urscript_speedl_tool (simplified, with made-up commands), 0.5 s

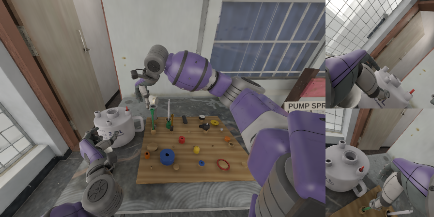R -92 242 464, 0 100 0, -57 0 82, 61, tips 15 6 124, 24 81 125, 6 82 125, -10 40 66. L -219 294 321, 7 13 99, 98 19 -9, 41, tips 15 -8 125, 15 -86 126, 6 -44 75, -10 -40 66. Base. Head -48 31. Camera 443, 0 51 86, 100 0 0

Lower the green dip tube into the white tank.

right: speedl(in_tool([-0.064, -0.044, 0.006, 0.00, -0.02, -0.22]), a=5)
right: rq_move(115)
right: set_thumb([0.000, 0.004, 0.000])
right: set_index([0.000, -0.002, 0.000])
right: set_middle([0.000, -0.006, -0.001])
right: set_ring([0.000, 0.000, 0.000])
left: speedl(in_tool([0.000, 0.000, 0.000, 0.00, 0.00, 0.00]), a=5)
left: rq_move(146)
left: set_thumb([0.000, 0.000, 0.000])
left: set_index([0.000, 0.000, 0.000])
left: set_middle([0.000, 0.000, 0.000])
left: set_ring([0.000, 0.000, 0.000])
set_base([0.000, 0.000, 0.000])
set_head([0.00, 0.00])
